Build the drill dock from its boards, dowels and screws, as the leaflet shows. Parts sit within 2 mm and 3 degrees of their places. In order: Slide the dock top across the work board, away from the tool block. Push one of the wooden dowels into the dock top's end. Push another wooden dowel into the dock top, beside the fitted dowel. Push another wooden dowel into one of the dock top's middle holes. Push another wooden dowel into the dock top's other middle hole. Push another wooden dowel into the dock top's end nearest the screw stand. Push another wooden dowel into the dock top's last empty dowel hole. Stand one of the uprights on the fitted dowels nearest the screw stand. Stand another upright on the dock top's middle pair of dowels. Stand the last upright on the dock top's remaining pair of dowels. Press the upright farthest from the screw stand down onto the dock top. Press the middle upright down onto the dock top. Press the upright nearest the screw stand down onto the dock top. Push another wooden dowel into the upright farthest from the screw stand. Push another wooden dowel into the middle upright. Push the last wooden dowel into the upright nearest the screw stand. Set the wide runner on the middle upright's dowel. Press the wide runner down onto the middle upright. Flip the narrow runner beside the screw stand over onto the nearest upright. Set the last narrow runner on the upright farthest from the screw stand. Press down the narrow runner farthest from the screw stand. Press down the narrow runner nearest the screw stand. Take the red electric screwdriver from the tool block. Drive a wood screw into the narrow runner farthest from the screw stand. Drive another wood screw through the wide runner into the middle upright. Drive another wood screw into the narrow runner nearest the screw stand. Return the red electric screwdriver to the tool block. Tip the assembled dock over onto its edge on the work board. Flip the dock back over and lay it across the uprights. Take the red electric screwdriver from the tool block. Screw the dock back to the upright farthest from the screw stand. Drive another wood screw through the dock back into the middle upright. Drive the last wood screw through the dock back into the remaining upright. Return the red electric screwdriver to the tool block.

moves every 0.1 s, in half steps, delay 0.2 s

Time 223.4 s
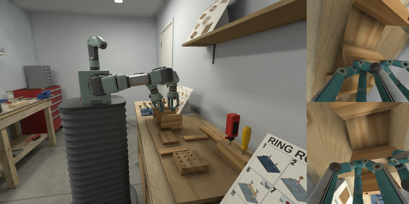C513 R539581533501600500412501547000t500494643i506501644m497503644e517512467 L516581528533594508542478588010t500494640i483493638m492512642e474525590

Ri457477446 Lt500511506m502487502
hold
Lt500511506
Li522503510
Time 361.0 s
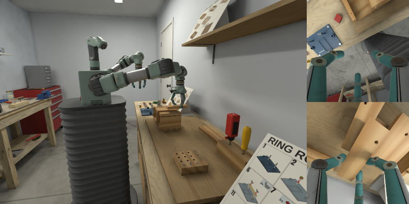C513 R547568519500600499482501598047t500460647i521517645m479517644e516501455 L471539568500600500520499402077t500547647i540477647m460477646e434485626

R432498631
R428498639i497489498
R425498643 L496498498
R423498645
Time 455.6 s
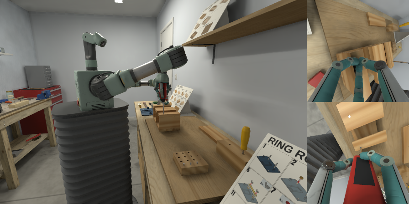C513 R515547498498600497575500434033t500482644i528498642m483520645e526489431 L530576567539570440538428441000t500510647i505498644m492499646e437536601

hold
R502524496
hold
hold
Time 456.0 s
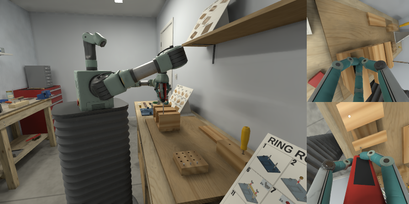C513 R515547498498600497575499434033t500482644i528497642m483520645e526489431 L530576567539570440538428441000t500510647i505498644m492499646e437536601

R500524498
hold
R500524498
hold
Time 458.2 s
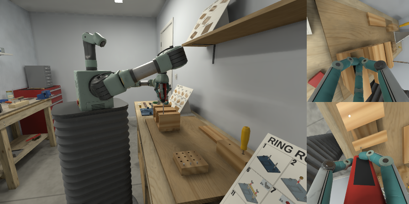C513 R515547498498600496575499434032t500482644i527495642m484521645e527489431 L530576567540570440537428441000t500510647i506498645m492499646e437536601

hold
hold
hold
hold
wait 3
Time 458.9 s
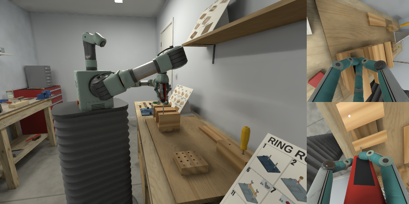C513 R515547498498600496575499434032t500482644i527495642m484521645e527489431 L530576567540570440537428441000t500510647i506498645m492499646e437536601

R500512498500502502500 L491490511
R498492498500500500500 L484472523
R496470498 L477448534
R494452498 L473428534
R492450495 L474430526
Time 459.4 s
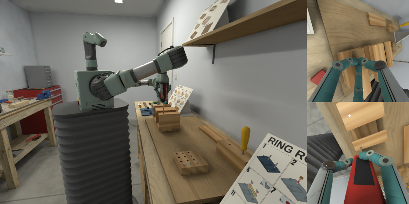C513 R515547498497600496575499434032t500482644i528495642m484521645e526489431 L529574569539570440538428441000t500509646i506497645m492498646e436535602

L477440518
R494484496 L483464509
hold
L498494502
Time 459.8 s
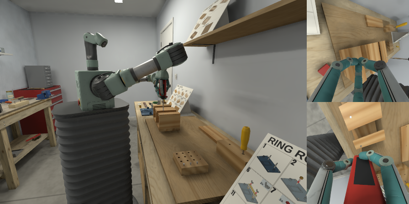C513 R514541498497600496575500434032t500482644i528495642m484521645e525485430 L526564574539570440538428441000t500509646i506496645m492498646e432529604

hold
hold
hold
hold
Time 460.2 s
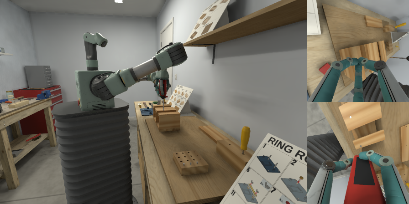C513 R515541498497600496575500434032t500482644i528495642m484521645e525485430 L526563574539570440538428441000t500509646i506496645m492498646e432528605

hold
R496496498 Li497500499
Lm504502498
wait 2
R511498483500514498500 Lt500498499i498500500m504501499
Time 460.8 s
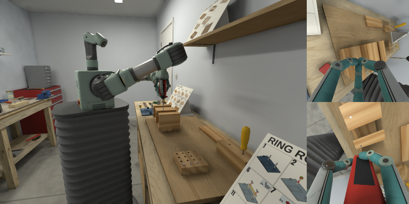C513 R515541498497600496575500434032t500482644i528495642m484521645e525485430 L526563574539570440538428441000t500509646i505496645m492498646e432528605

R531502464500532498500 Lt500514504i513492505m489493504
R565506435502560498500 Lt500545506i542475508m462477506
R591510410502584498500 Lt500562501i558466501m444467500
R608512396502598496500 Lt500551495i548472495m453472496
R612514392500604496500 Li527485493
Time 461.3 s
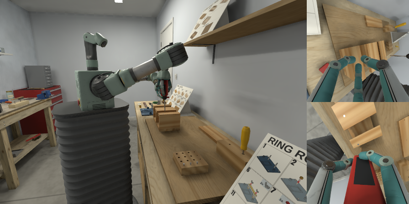C513 R519542494498600497565499424032t500482644i528495642m484521645e525486425 L526563575539570440538428441032t500527651i520487651m480490651e432528605

R608512396500602496500 Lt500509497
R603512401500598496500 Li503499498
R597512407500592498500
R593510411500588498500
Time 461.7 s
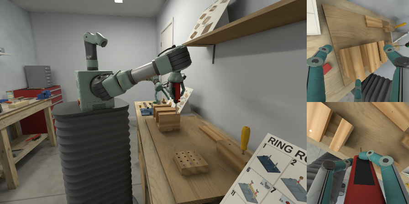C513 R536544477498600499515500401032t500482644i528495642m484521645e525492408 L526563574539570440538428441137t500577647i566461647m435463647e432528605

R591510412500586498500
R591510412502586498500 Li500501500m500499500
R593510409502588498500
R595512407502592498500
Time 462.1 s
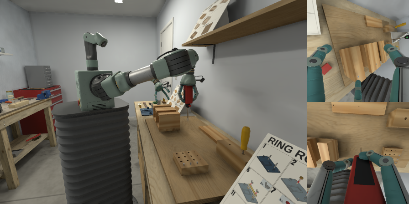C513 R552547462498600501465500406032t500482644i528495642m484521645e523496398 L526563574539570440538428441138t500577647i567461646m434463647e432528605

R599510405500594498500
R599510405502594500500
R601510405502594500500
R599512403502596500500 L496498500
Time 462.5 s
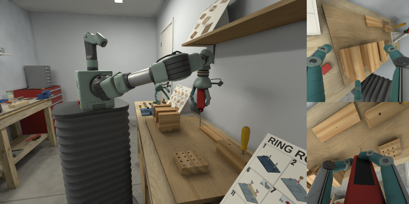C513 R567549447499600503424501435032t500482644i528495642m484521645e521500392 L526563574539570440538429441138t500577647i567462646m433462647e432528605

R599512403502596500500
R597512407502594500500
R582522422502580500500
R563530440502562500500
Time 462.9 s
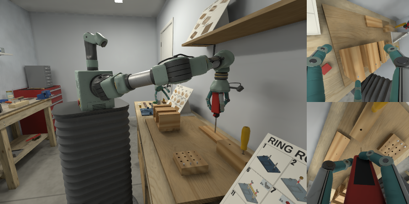C513 R584552431500600504401501483032t500482644i528495642m484521645e523503393 L526563574539570440538429441138t500577647i567462646m433462647e432528605

R537526465500538500500
hold
Ri453493466m542467454
hold
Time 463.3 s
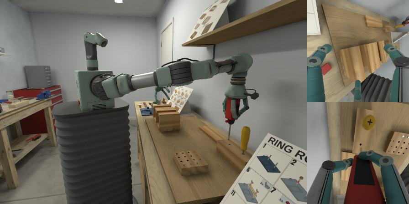C513 R596557420501600506402500522032t500482644i528495642m484521645e526506400 L526563574539570440538429441138t500577647i567462646m433462647e432528605

hold
hold
hold
hold
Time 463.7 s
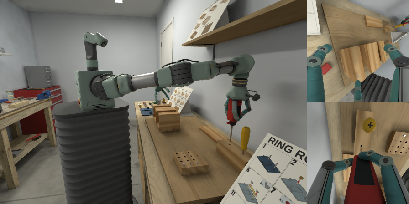C513 R597558419501600505403500524032t500482644i528495642m484521645e527507401 L526563574539570440538429441138t500577647i567462646m433462647e432528605

R494494506 L496498502
R492494505
hold
hold
hold
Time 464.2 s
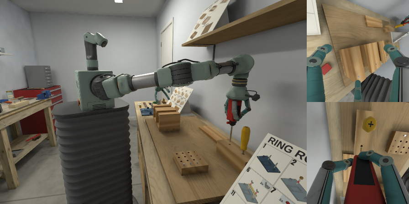C513 R597558420501600505403500524032t500482644i528495642m484521645e527507401 L526563574539570440538429441138t500577647i567462646m433462647e432528605

R494502494500506500500
R493510489502510498500
R493518487
R493526491502506500500
R494536496
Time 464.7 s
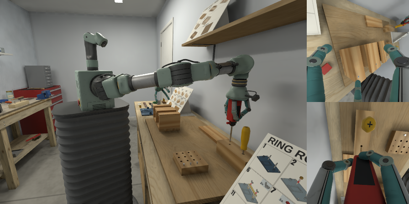C513 R597558419502600505404500526032t500482644i528495642m484521645e527507400 L526563574539570440538429441138t500577647i567462646m433462647e432528605

R494548500500502500500
R494558502
R494562502
R494556500
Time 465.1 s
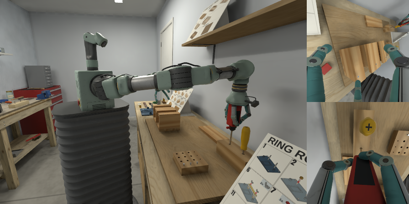C513 R597565418502600506404500529032t500482644i528495642m484521645e526510398 L526563574539570440538429441138t500577647i567462646m433462647e432528605

R494544500
R494526500
hold
R496500502
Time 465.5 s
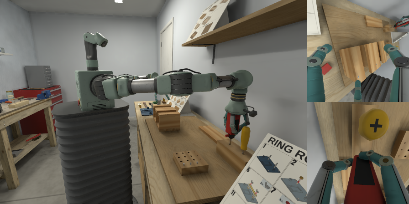C513 R597575418502600506404500529032t500482644i528495642m484521645e526516396 L526563574539570440538429441138t500577647i567462646m433462647e432528605

hold
hold
hold
R496498502t500519489i472494485m526480482 L497498484510504503500
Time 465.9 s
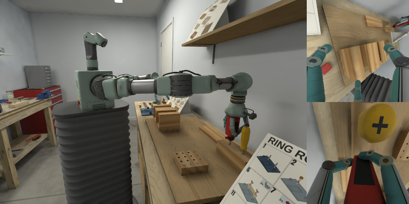C513 R597576418502600506404500529032t500482644i528495642m484521645e526517396 L526563574539570440538428441138t500577647i567462646m433462647e432528605

Rt500499500i499500500m501500500 L497498464520510507500
Rt500499500i501501500m499501500 L497500430537520515500
Rt500498500i501502501m498501500 L499502404553530522500
Rt500498499i501502500m498501499 L501504382564536527500
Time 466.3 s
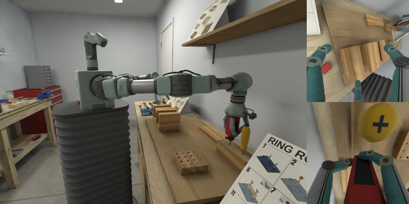C513 R597576418502600506404500529034t500481644i529495642m483521646e526517397 L526563572537573442538431438138t500577647i567462646m433462647e433527604

Rt500490501i504509502m492501500 L501502374570538527500
Rt500479501i512521503m483502500 L499504372572536527500
Rt500479502i517525503m482502501 L497506377570536525500
Ri514527501m487501500 L497518398559530522500
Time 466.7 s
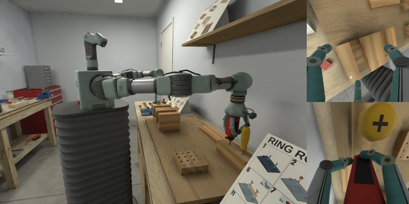C513 R597576418502600506404500529042t500476644i532498643m479523646e526517397 L525565556518591463531459414138t500577647i567462646m433462647e446515595

R494498502i510520500m493500500 L497528426545522517500
R494484502i504515499m497499500 L497526458525514510500
R494464502t500499500i500508499
R496430502i497503500
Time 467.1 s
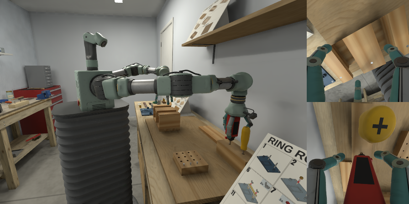C513 R597576418502600506404500529081t500456646i548528646m462524647e526517397 L525568539503600495518494402138t500577647i567462646m433462647e461504576

R494400502i493492501
R494380502i492488501
R494376502i493489501
R494394500
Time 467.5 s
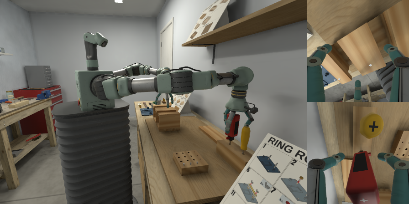C513 R597568418502600506404500529083t500455646i546534646m461523647e526512397 L525570537500600500515500401138t500577647i567462646m433462647e463503573

R494418502
R494450502
hold
hold
